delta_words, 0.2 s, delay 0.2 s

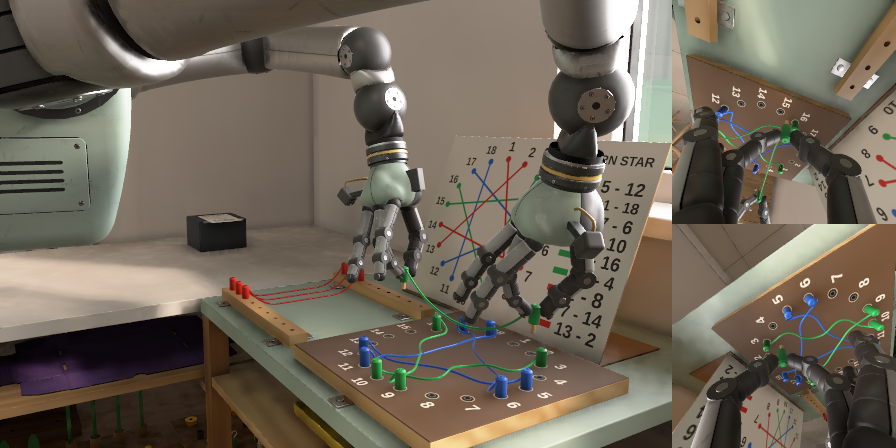R 223 204 661, -9 96 26, -99 -8 -8, 7, tips 0 -15 144, 23 79 144, 0 10 146, -23 78 145. L 95 205 848, 13 96 -23, 69 7 72, 7, tips 0 15 144, 23 -84 143, 0 -10 146, -23 -79 144. Base. Camera 313, 0 17 99, 100 0 0

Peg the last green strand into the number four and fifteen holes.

R right 13 down 32 ccw 1 close 7t500510496i500500500m500485493r500501500 L right 9 down 31 near 26 ccw 3 close 7t500490496i500495496m500517492r500500500 B500500500
